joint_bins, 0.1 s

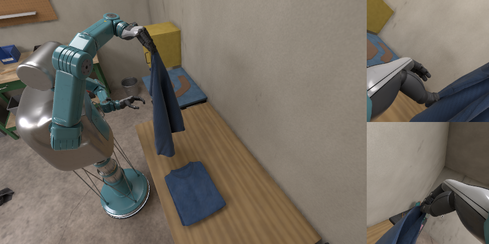R joints 155 -10 -125 66 85 -115 105, 467 -125 1597, 42 -55 -72, 20 -71 67, 0, tips 16 40 125, 22 49 125, 5 45 124. L joints 23 42 -77 138 125 70 -11, 371 57 1182, 62 -79 -3, -79 -62 0, 47, tips 15 -16 125, 21 -78 125, 4 -78 125. Torso joints 478. Base. Camera 299 -811 1924, 26 61 -75, 91 -41 -2

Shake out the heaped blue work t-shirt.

128 128 128 128 128 128 128 0 128 128 128 128 128 128 128 128 128 129 116 129 123 128 134 123 118 128 126 128 128 130 128 128 130 128 128 128 128 128
